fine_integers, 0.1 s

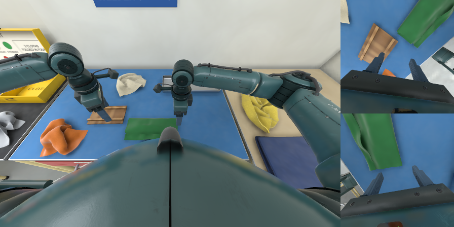R 393 -36 863, 0 1 -100, 100 -1 0, 80. L 369 251 918, 0 0 -100, -91 -42 0, 69. Base. Head 0 54. Camera 102 0 1275, 58 0 -81, 0 -100 0
39259,-3562,86300,-22291,-22102,-114,7966,36896,25065,91773,-26429,16938,-40,6853,0,0,0,0,9485

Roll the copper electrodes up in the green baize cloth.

38561,-2763,85900,-22273,-22101,-116,7966,36895,23265,90573,-25102,18851,-43,7453,-11,24,0,0,9485
